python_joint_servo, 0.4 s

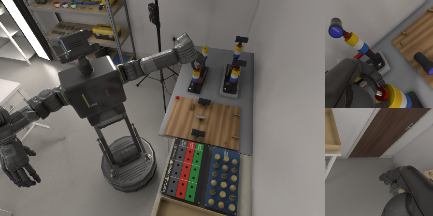R joints 98 64 -48 115 -95 109 -134, 379 -306 450, 1 0 -100, 100 0 1, 96, tips 15 -12 123, 21 106 124, 4 106 125, -13 107 122, -28 104 102. L joints 128 45 78 110 -75 -83 -120, 23 674 229, 0 0 -100, -73 -68 0, 23, tips 13 -28 124, 23 -67 125, 6 -65 125, -10 -43 56, -22 -42 51. Torso joints 380. Base. Camera 848 20 1126, -56 25 -79, 46 89 -5
right.servo_j([1.716, 1.119, -0.836, 2.009, -1.659, 1.907, -2.347])
right.gripper.move(0.096)
right.move_thumb(0.015, -0.012, 0.123)
right.move_index(0.021, 0.106, 0.124)
right.move_middle(0.004, 0.106, 0.125)
right.move_ring(-0.013, 0.107, 0.122)
right.move_little(-0.028, 0.104, 0.102)
left.servo_j([2.235, 0.786, 1.369, 1.914, -1.316, -1.440, -2.091])
left.gripper.move(0.023)
left.move_thumb(0.013, -0.028, 0.124)
left.move_index(0.023, -0.067, 0.125)
left.move_middle(0.006, -0.065, 0.125)
left.move_ring(-0.010, -0.043, 0.056)
left.move_little(-0.022, -0.042, 0.051)
torso.move(0.380)
base.move(0.000, 0.000, 0.000)

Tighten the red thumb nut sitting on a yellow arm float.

right.servo_j([1.718, 1.117, -0.835, 2.008, -1.658, 1.909, -2.347])
left.servo_j([2.102, 0.525, 1.518, 2.112, -1.184, -0.868, -1.313])
left.gripper.move(0.027)
left.move_thumb(0.017, -0.026, 0.124)
left.move_index(0.023, -0.068, 0.125)
left.move_middle(0.006, -0.069, 0.125)
left.move_ring(-0.011, -0.042, 0.056)
